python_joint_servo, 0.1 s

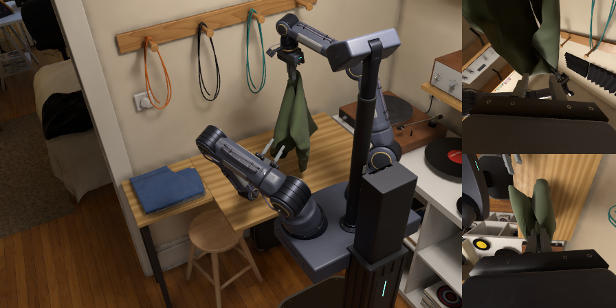R joints -34 35 -4 47 -21 110 108, 491 -82 1303, 1 -10 -100, 99 13 0, 5. L joints 20 62 2 122 90 99 -44, 400 52 1070, 33 -81 49, 68 56 47, 42. Torso joints 582. Base. Camera -845 779 2173, 73 -30 -62, -45 -89 -9
right.servo_j([-0.593, 0.611, -0.073, 0.820, -0.368, 1.915, 1.880])
right.gripper.move(0.005)
left.servo_j([0.344, 1.074, 0.028, 2.129, 1.570, 1.731, -0.766])
left.gripper.move(0.042)
torso.move(0.582)
base.move(0.000, 0.000, 0.000)

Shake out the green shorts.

right.servo_j([-0.594, 0.611, -0.074, 0.822, -0.370, 1.914, 1.882])
right.gripper.move(0.001)
left.servo_j([0.403, 1.144, 0.117, 2.120, 1.566, 1.706, -0.682])
torso.move(0.583)
